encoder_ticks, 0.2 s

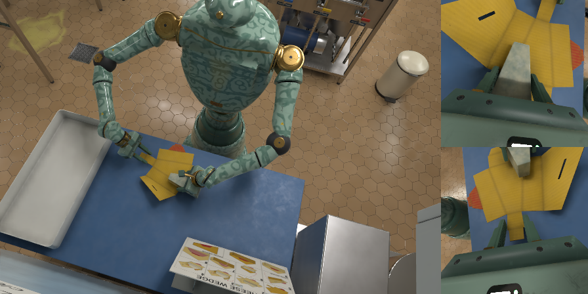R joints 52 54 -68 87 -90 66 -93, 463 -219 36, 2 67 -75, 100 -4 0, 35. L joints 71 16 -92 67 -96 55 -66, 513 -27 24, -1 -57 -82, -100 2 0, 65. Torso joints 373. Base. Camera 911 184 1292, -44 -8 -90, -31 95 7
2637,2662,1275,3041,1018,2801,995,35,2856,2229,1002,2812,957,2677,1302,65,373,0,0,2048

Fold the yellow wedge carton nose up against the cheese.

2651,2658,1274,3068,1003,2802,1037,33,2853,2229,1002,2813,954,2671,1304,57,373,0,0,2048
